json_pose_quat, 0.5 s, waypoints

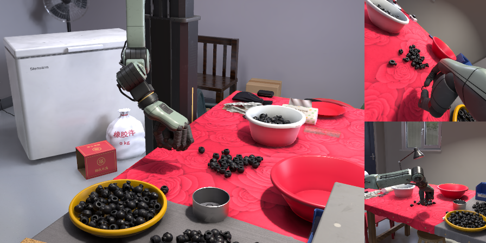R 390 433 59, 2 5 -100, -28 96 5, 3, tips 22 38 128, 24 69 130, 8 52 80, -13 50 71. Camera 1310 1167 619, -74 -57 -36, -61 79 0
{"arm": {"position": [0.390, 0.433, 0.059], "rotation": [0.015, -0.139, 0.990, 0.025], "gripper": 0.003, "thumb": [0.022, 0.038, 0.128], "index": [0.024, 0.069, 0.130], "middle": [0.008, 0.052, 0.080], "ring": [-0.013, 0.050, 0.071]}}

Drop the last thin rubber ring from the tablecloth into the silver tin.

{"arm": {"position": [0.419, 0.483, 0.096], "rotation": [0.162, -0.059, 0.982, 0.079], "gripper": 0.000, "thumb": [0.022, 0.040, 0.128], "index": [0.024, 0.066, 0.129], "ring": [-0.013, 0.049, 0.071]}}
